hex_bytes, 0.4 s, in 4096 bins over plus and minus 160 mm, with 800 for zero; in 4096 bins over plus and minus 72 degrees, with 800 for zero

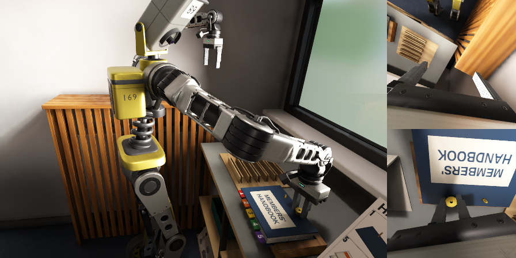R 360 502 542, 0 100 0, -42 0 91, 23. L 94 123 1131, 0 100 0, -42 0 91, 110. Base. Camera 590, 1 39 92, 100 -4 0

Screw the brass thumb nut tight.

8078018048017FBD0EFFF800800800800800800000800800800
